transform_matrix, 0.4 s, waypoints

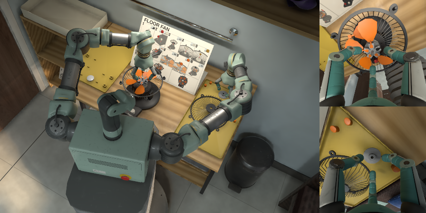R 585 -457 830, 0 0 -100, -17 -99 0, 50, tips 0 -33 147, 29 16 146, -28 16 147. L 486 -17 965, 0 1 -100, -27 -96 -1, 60, tips 0 38 146, 33 -19 146, -33 -19 147. Base. Camera -461 -213 2167, 54 6 -84, 18 -98 5
right matrix: 0.986 -0.167 -0.003 0.585 -0.167 -0.986 0.002 -0.457 -0.003 -0.002 -1.000 0.830; gripper: 0.050; thumb: 0.000 -0.033 0.147; index: 0.029 0.016 0.146; middle: -0.028 0.016 0.147
left matrix: 0.962 -0.272 -0.004 0.486 -0.272 -0.962 0.011 -0.017 -0.007 -0.010 -1.000 0.965; gripper: 0.060; thumb: 0.000 0.038 0.146; index: 0.033 -0.019 0.146; middle: -0.033 -0.019 0.147
base: 0.000 0.000 0.000

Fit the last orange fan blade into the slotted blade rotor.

right matrix: 0.986 -0.167 -0.003 0.585 -0.167 -0.986 0.002 -0.457 -0.003 -0.001 -1.000 0.830; thumb: 0.000 -0.034 0.147; middle: -0.029 0.017 0.146
left matrix: 0.951 -0.308 0.002 0.482 -0.308 -0.951 -0.001 -0.019 0.002 0.000 -1.000 0.925
